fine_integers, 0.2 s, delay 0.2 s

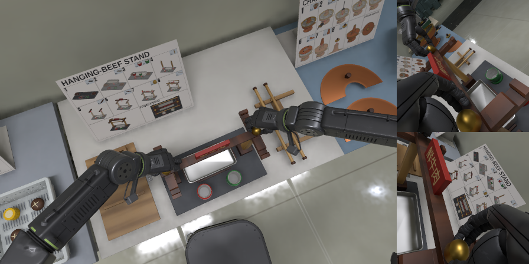R 515 -139 262, 0 0 -100, 61 79 0, 20, tips 11 23 104, 20 56 105, 6 55 105, -8 36 47, -18 35 43. L 464 157 263, 0 0 -100, -7 100 0, 40, tips 12 -13 104, 20 -65 105, 5 -66 105, -8 -33 56, -18 -33 50. Base. Camera 329 95 1047, 27 -7 -96, -25 -97 0
51450,-13915,26239,-10149,-29699,-45,2039,1111,2264,10395,1986,5591,10482,580,5535,10477,-812,3564,4717,-1824,3503,4276,46418,15725,26311,1095,-31369,-36,3981,1247,-1315,10449,1961,-6534,10543,507,-6577,10500,-808,-3339,5587,-1768,-3270,5023,0,0,0

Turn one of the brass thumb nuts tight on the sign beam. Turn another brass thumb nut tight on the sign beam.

51429,-13763,26281,-14862,-27597,-61,540,2179,5280,9083,1785,3983,9979,480,4038,9779,-818,3577,4698,-1798,3505,4272,46411,15775,26310,1096,-31370,-19,4016,1309,-1240,10450,1958,-6545,10545,462,-6598,10496,-813,-3338,5593,-1750,-3272,5034,-9,4,-2
